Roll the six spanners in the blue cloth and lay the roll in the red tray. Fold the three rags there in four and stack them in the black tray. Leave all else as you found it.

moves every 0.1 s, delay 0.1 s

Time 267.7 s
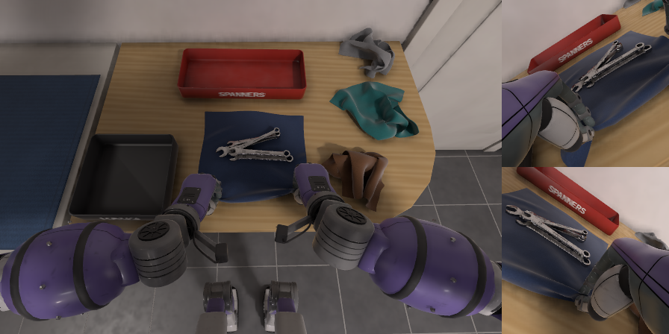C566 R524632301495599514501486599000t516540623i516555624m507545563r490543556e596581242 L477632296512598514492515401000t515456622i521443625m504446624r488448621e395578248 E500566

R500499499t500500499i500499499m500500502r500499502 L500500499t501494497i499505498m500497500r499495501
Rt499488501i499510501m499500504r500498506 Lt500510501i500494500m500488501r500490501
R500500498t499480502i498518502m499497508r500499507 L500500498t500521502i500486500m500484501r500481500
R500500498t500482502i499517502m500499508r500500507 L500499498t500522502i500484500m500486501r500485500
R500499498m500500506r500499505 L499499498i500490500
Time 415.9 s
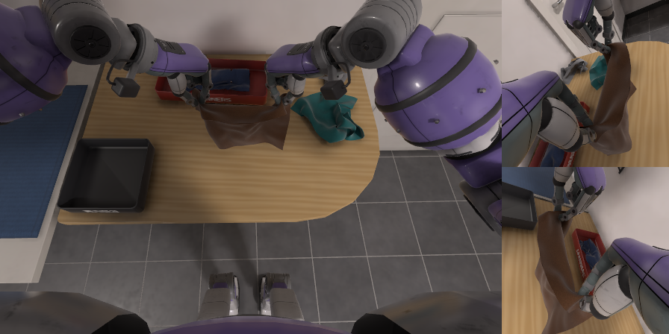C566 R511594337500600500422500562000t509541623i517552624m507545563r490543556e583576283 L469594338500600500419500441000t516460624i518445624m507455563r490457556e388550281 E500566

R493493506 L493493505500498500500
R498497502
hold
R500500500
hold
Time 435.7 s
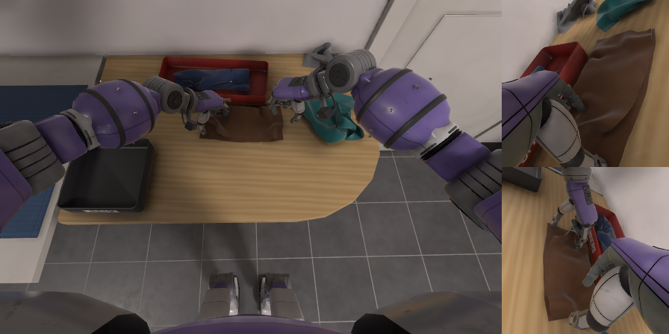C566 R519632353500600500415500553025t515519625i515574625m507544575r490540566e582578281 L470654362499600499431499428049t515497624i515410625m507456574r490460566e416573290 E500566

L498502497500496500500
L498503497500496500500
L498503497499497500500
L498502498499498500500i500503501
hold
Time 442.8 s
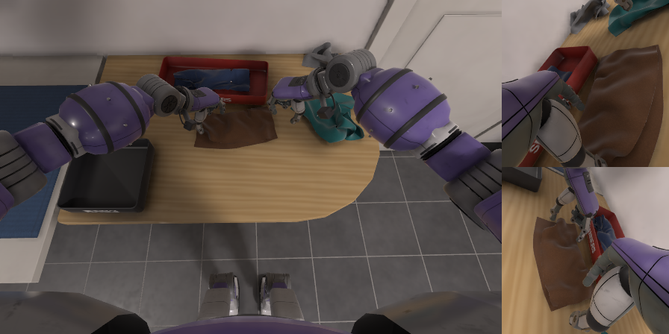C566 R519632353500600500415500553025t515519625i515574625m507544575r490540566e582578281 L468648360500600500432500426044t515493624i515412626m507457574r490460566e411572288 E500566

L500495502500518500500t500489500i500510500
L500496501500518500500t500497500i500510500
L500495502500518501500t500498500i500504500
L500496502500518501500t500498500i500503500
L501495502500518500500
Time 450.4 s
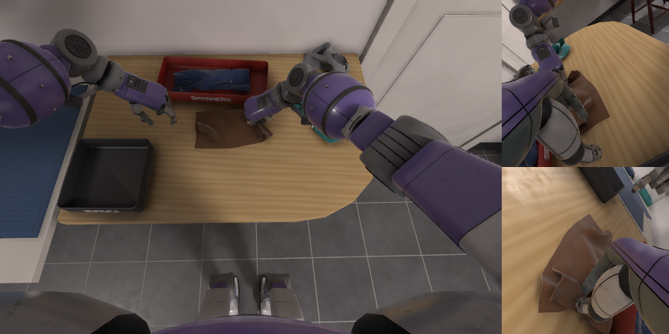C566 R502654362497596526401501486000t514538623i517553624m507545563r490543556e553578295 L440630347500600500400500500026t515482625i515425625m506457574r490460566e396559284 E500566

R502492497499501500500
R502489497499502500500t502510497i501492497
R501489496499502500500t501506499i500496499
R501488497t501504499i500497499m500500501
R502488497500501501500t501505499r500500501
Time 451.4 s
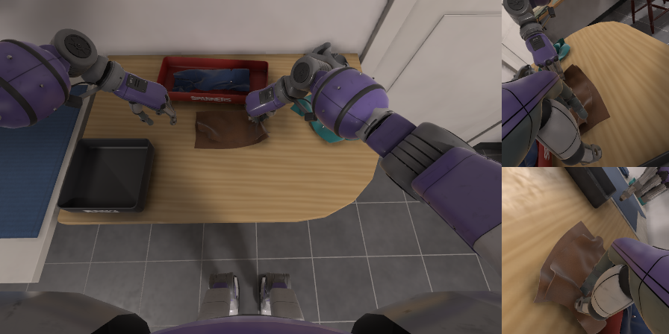C566 R503647360497597525401500489000t514538624i517554625m507545565r490543558e561578292 L440630347500600500400500500026t515482625i515425625m506457574r490460566e396559284 E500566

Ri500494498
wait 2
Ri501495498r500499500
R501498499
R503492497500501500500
R505484494500502500500
R506475491500502500500
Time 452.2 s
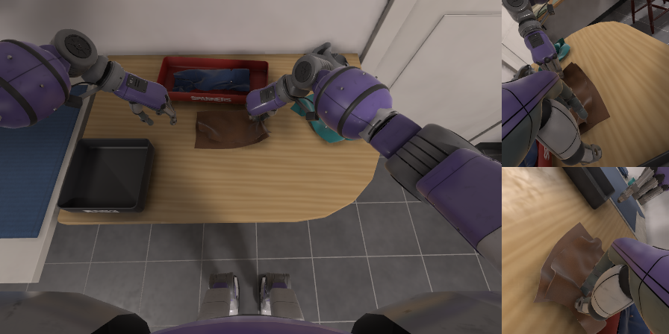C566 R504644359498597526400500490000t514538624i516554625m507545565r490542558e565578291 L440630347500600500400500500026t515482625i515425625m506457574r490460566e396559284 E500566

R508468489500502500500
R509466488500503500500t501507498i501493498
R510467486500503500500t501509498i501492497m500500499r500501499
R510468485499503500500t502510497i502490496
R510468485499502500500t502512496i502489496m500500498r500501498
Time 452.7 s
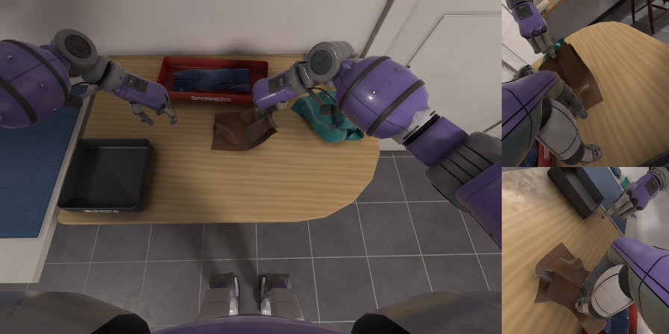C566 R509626352499597526400501495000t514538624i516554625m507545564r490543557e578576286 L440630347500600500400500500026t515482625i515425625m506457574r490460566e396559284 E500566

R509469485500502500500t502513495i502487495
R510469484t502514495
R510469482499501500500
R510470482499502501500
R510471481
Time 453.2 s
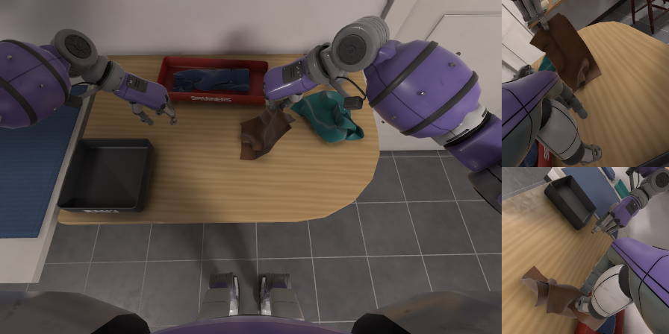C566 R514610343500597526400500499000t514538624i516554625m507545563r490543556e589571282 L440630347500600500400500500026t515482625i515425625m506457574r490460566e396559284 E500566

R510473481500501500500
R508478484
R506486489499501500500
R503494495t502513496
Rt502509497i502492497
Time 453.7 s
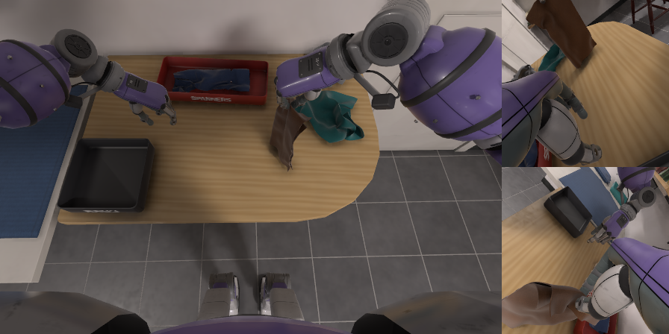C566 R518600336500597526400500501000t514538624i516554625m507545563r490543556e596568279 L440630347500600499400500500026t515482625i515425625m506457574r490460566e396559284 E500566

Rt502506498i501494498
Rm500500501r500500501
hold
Rm500500502r500499502
hold
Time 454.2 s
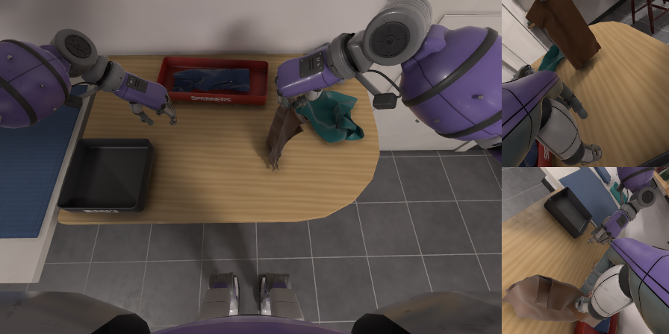C566 R518600336500597525400500500000t514538624i516554625m507545564r490543557e596568279 L440630347500600500400500500026t515482625i515425625m506457574r490460566e396559284 E500566

hold
hold
hold
hold
hold
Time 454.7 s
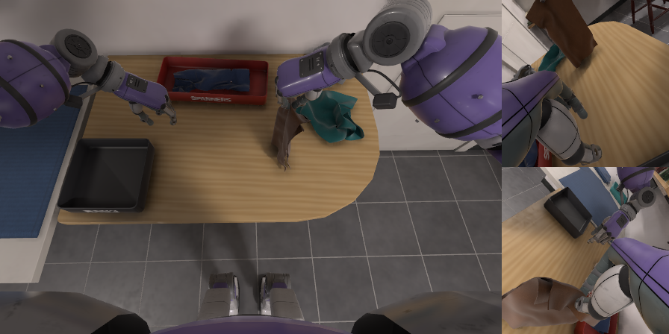C566 R518600336500597526400500500000t514538624i516554625m507545565r490542558e596568279 L440630347500600500400500500026t515482625i515425625m506457574r490460566e396559284 E500566

hold
hold
hold
hold
hold
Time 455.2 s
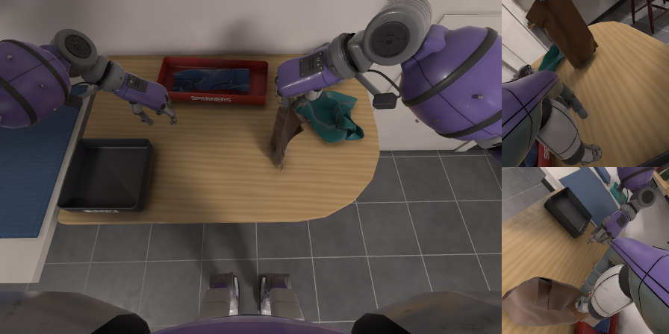C566 R518600336500597526400500500000t514538624i516554625m507545565r490542558e596568279 L440630347500600500400500500026t515482625i515425625m506457574r490460566e396559284 E500566

hold
hold
hold
hold
hold
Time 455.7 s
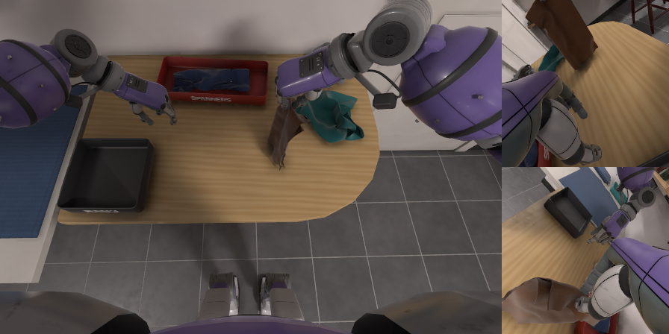C566 R518600336500597526400500500000t514538624i516554625m507545565r490542558e596568279 L440630347500600500400500500026t515482625i515425625m506457574r490460566e396559284 E500566

hold
hold
hold
hold
hold
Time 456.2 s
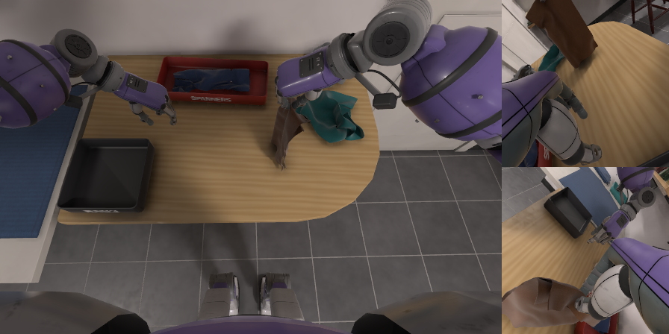C566 R518600336500597526400500500000t514538624i516554625m507545565r490542558e596568279 L440630347500600500400500500026t515482625i515425625m506457574r490460566e396559284 E500566

hold
hold
hold
hold
hold
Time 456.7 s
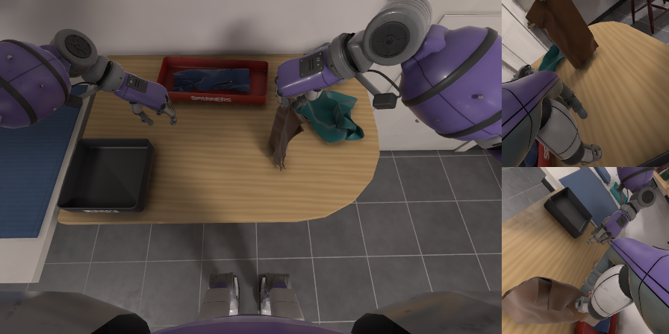C566 R518600336500597526400500500000t514538624i516554625m507545565r490542558e596568279 L440630347500600500400500500026t515482625i515425625m506457574r490460566e396559284 E500566

hold
hold
hold
hold
hold
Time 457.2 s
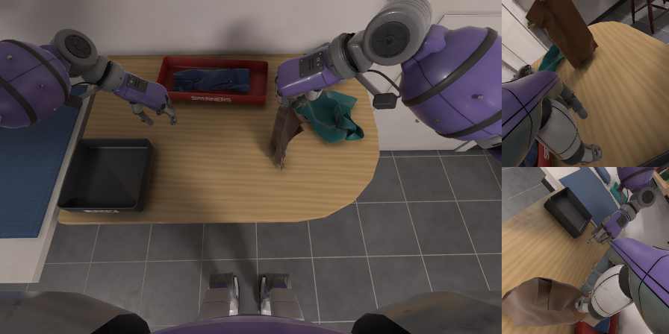C566 R518600336500597526400500500000t514538624i516554625m507545565r490542558e596568279 L440630347500600500400500500026t515482625i515425625m506457574r490460566e396559284 E500566

hold
hold
hold
hold
hold
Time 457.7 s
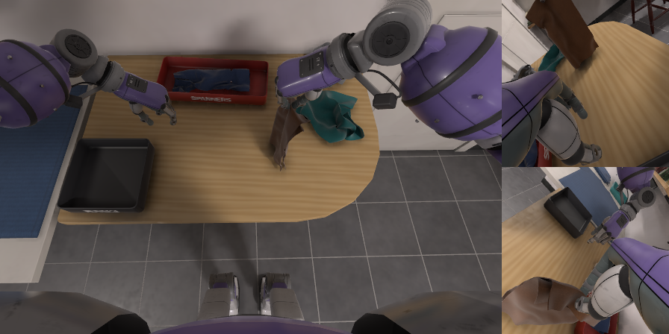C566 R518600336500597526400500500000t514538624i516554625m507545565r490542558e596568279 L440630347500600500400500500026t515482625i515425625m506457574r490460566e396559284 E500566

hold
hold
hold
R496503501 L496499499
R492507502 L492498498
R487512502 L488497497
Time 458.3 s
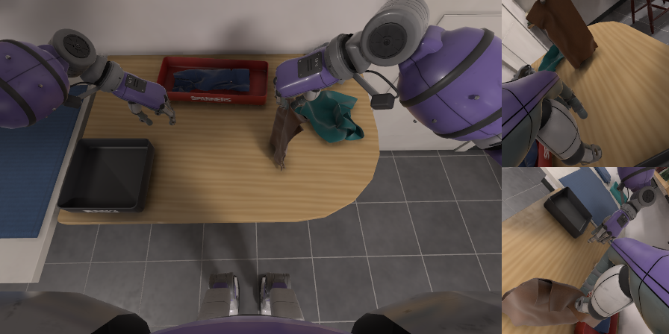C566 R516601337500597526400500500000t514538624i516554625m507545565r490542558e594569280 L438629346500600500400500500026t515482625i515425625m506457574r490460566e395559283 E500566

R484515502 L487497497501499500500
R483516502501500500500 L489497498
R482516501 L492497499500500500500
R481515501 L494498499
R481515501 L495498499
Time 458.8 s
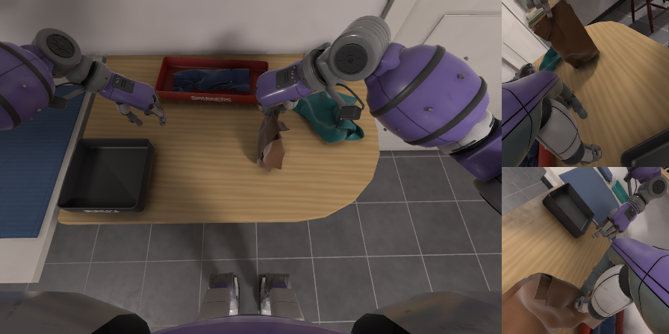C566 R506610338500597526400500500000t514538624i516554625m507545565r490542558e587574282 L433628345500600500400500499026t515482625i515425625m506457574r490460566e392558281 E500566

R481515501 L495498498
R481516501 L495498498
R481515501 L495499499
R481515501 L496500499
R482516501 L496500499
